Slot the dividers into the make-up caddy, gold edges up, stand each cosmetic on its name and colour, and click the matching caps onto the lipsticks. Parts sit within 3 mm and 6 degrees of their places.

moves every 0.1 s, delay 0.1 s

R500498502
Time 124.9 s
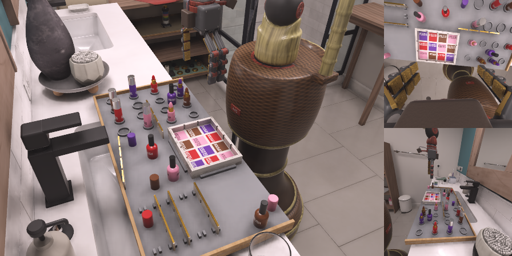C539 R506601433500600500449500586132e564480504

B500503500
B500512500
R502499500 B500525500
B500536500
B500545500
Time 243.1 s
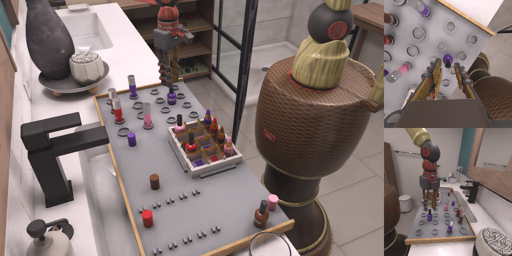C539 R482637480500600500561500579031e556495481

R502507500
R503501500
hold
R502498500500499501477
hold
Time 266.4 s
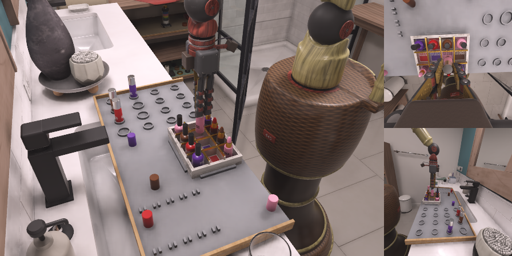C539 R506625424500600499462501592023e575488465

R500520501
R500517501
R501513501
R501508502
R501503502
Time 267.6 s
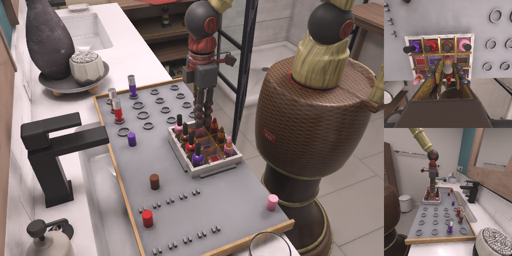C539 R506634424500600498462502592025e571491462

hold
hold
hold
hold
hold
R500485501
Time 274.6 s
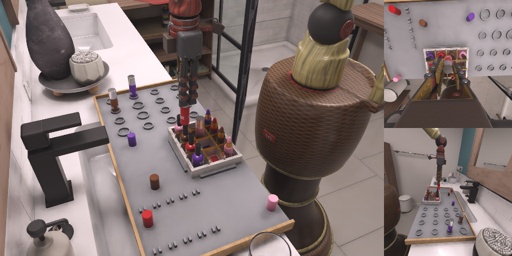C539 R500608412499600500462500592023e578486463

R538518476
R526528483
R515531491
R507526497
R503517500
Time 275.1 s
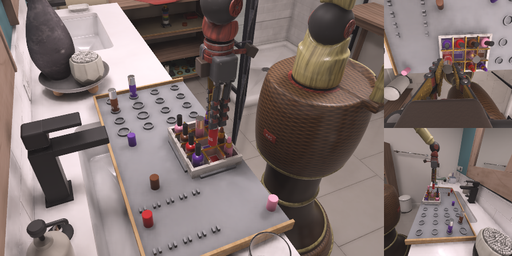C539 R514620403500600500462500592023e577489458

R502508502
hold
hold
hold
hold
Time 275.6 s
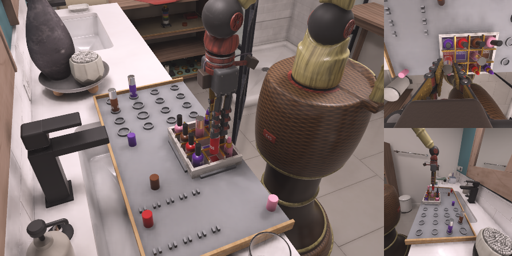C539 R515624403500600499462501592023e577489457

hold
R499498502
R499498503
hold
hold
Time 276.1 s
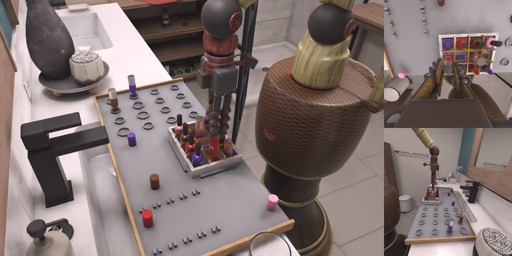C539 R514624403500600499462501592023e577489457

hold
R500507502
R500515502
R501519502
R501517501
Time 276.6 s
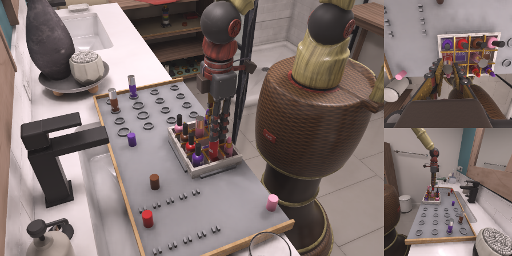C539 R514629403500600499462500592023e574491455

R501513502
R501508502
R501503502
hold
hold
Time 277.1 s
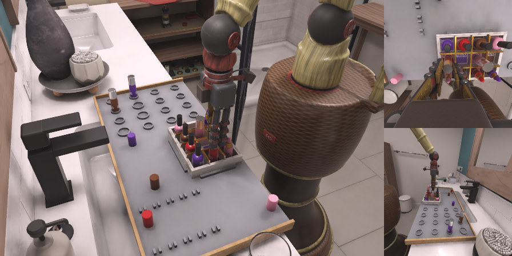C539 R515634403500600499462501592023e572492454

R500500501500500500512
hold
hold
hold
hold
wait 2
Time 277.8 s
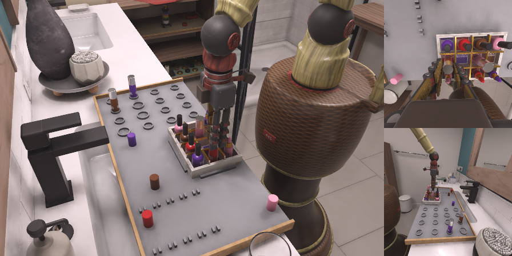C539 R514634403500600499462500592033e572493453

hold
hold
hold
R500485501
R499470502
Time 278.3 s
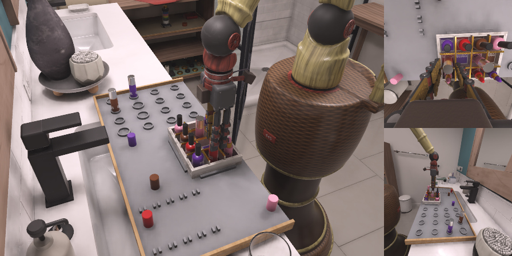C539 R515634403500600499462500592035e573492454

R498454503
R495450507500498500503
R483459514500495500500
R471475524501493499506
R461492531501491499500
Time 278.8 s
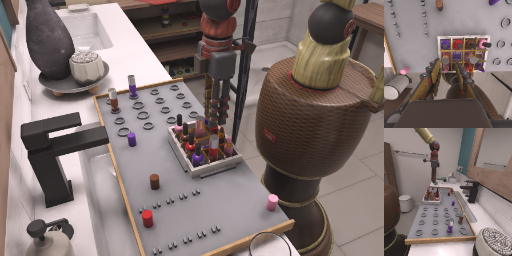C539 R510613407499600499457501590036e578487462

R457502535500489500500
R457507536500489500500
R457507537501489501500
R457507537501489501500
R457507537500489501500
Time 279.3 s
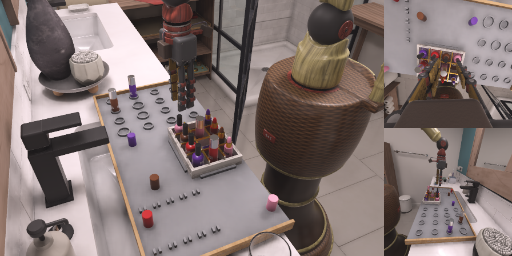C539 R487615425501600499441501581041e565490464

R456507537500489501500
R456508537501489501500
R456508536501489501500
R457508536501488501500
R457507536500488501500
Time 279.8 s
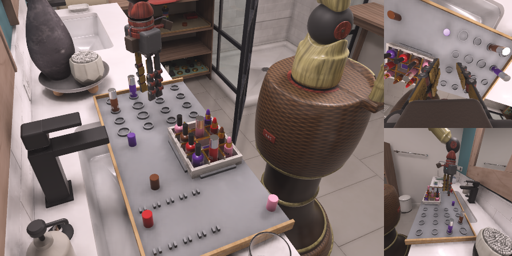C539 R464619443501600499426501567041e549497468

R457507536500489501500
R457507535501490502500
R458507534501490502500
R463507530501493501500
R470508525500496501500
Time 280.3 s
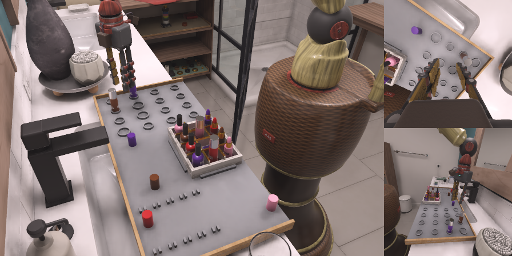C539 R441623462500600499415501552041e533508474

R481509516
R491508508
R499505502501499501500
hold
hold
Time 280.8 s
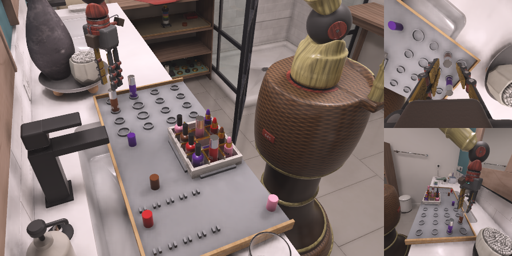C539 R433628468500600499413500550041e528512476

R501499500
hold
hold
R502498499
R503498498
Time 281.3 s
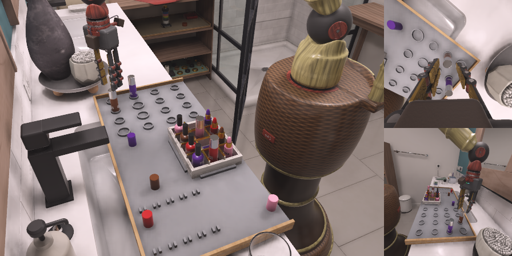C539 R433628468500600499413500550041e528512476

hold
hold
hold
R502508500
R502518501
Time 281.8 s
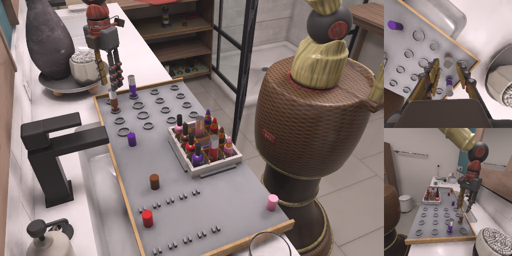C539 R434628467500600499413500550041e528512476

R502521500
R501514500
R502506500
hold
hold
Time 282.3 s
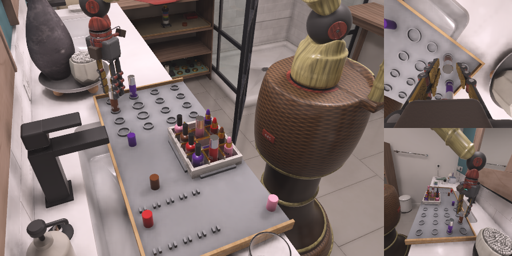C539 R434637468500600500413500550041e526515476

R501497499500501500477
R501498499
hold
hold
hold
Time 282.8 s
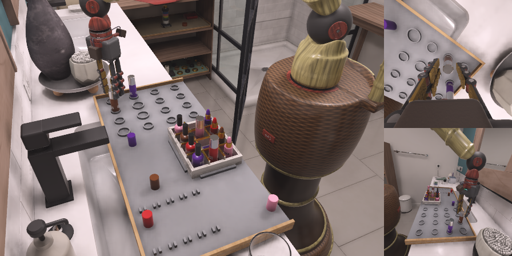C539 R434636467500600499414500550037e525515476

hold
hold
hold
hold
hold
R503486499
